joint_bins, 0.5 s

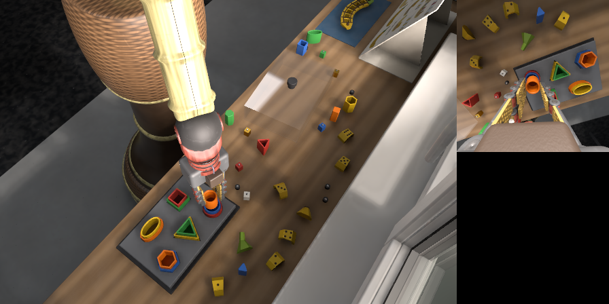R joints 22 32 41 84 1 23 -14, 543 -202 876, 0 0 -100, -14 -99 0, 32. Torso joints 372. Base. Camera 859 -409 1684, -39 34 -85, 68 74 -2

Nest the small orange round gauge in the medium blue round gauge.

128 130 128 126 128 129 128 0 128 128 128 128
